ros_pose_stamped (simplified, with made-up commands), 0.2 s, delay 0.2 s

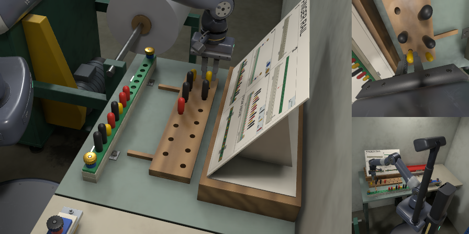R 662 89 69, 1 0 -100, -92 40 -1, 17. Base. Camera 389 -804 745, 15 72 -67, 99 -16 4
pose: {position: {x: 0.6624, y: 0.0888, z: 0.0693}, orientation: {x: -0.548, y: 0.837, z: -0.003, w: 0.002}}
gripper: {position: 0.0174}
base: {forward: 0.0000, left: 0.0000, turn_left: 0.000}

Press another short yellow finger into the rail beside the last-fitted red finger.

pose: {position: {x: 0.6321, y: 0.0845, z: 0.1399}, orientation: {x: -0.548, y: 0.837, z: -0.003, w: 0.002}}
gripper: {position: 0.0084}
base: {forward: -0.0002, left: 0.0000, turn_left: 0.000}
